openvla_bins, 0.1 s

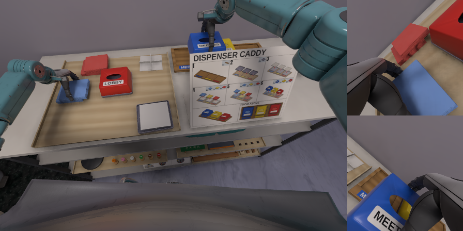R 142 -318 606, 0 51 86, -8 -86 51, 96, tips 15 -23 117, 21 115 119, 4 115 121. L -478 -130 686, 1 54 84, 18 83 -53, 96, tips 15 19 119, 22 -107 123, 4 -107 124. Base. Camera 566, 0 -51 -86

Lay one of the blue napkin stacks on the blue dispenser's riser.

128 128 128 128 128 128 255 128 128 128 128 128 128 128 128 128 131 121 115 128 128 128 255 128 128 128 128 128 128 128 128 128 128 128 128
